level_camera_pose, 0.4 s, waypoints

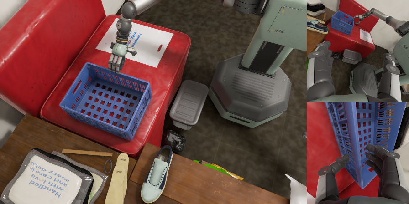R -245 995 718, -25 79 -56, -32 -61 -72, 42, tips 0 -31 144, 23 29 146, 0 29 147, -23 29 146. L 567 800 329, -82 27 50, 39 -38 84, 126, tips 0 76 145, 23 -74 147, 0 -74 147, -23 -74 147. Camera 1596, -4 89 45, 100 5 0
R439749429475579444468439428042t500500500i500500500m500500500r500500500 L642700332418527550539462584126t500500500i500500500m500500500r500500500

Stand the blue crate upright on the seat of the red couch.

R438758428475579444468439428042m500500499
